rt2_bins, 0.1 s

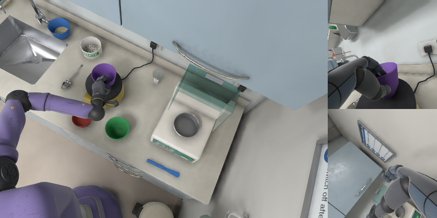R 427 -118 640, 10 99 5, 99 -10 2, 83, tips 17 -11 104, 26 92 107, 7 92 107. L 431 608 174, 42 45 -79, 12 -89 -44, 18, tips 17 -24 106, 26 -58 107, 7 -58 107. Camera 416 71 1190, 22 31 -92, 94 -32 12

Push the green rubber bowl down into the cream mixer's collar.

0 128 128 128 128 128 128 0 128 128 128 128 128 128 128 128 128 127 125 137 128 128 128 158 128 128 128 128 128 128 128 128 128
